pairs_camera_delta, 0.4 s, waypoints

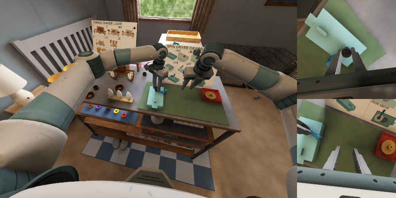R 241 -73 622, 0 38 93, 100 0 0, 42. L 59 -79 720, 0 66 75, -67 -56 49, 30. Base. Camera 562, 0 -66 -75

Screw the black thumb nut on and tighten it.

R: position x=+0 y=+0 z=+0 | L: position x=+0 y=+2 z=+2 rotation rx=+0.0 ry=+6.3 rz=+7.1 grip=+16 | base forward=+0 left=+0 turn_left=+0.0
